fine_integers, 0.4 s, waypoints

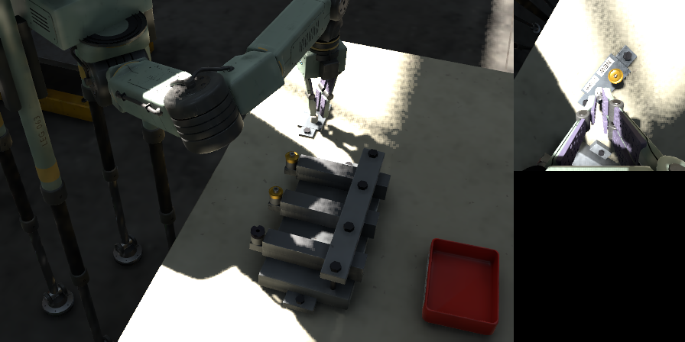R 487 284 51, 0 0 -100, 43 90 0, 8. Base. Camera 1134 -553 895, -50 51 -70, 72 70 0
48689,28401,5121,-6922,-30631,20,830,0,0,0

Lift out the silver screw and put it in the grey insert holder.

48685,28417,4017,-6915,-30635,4,0,-20,4,0
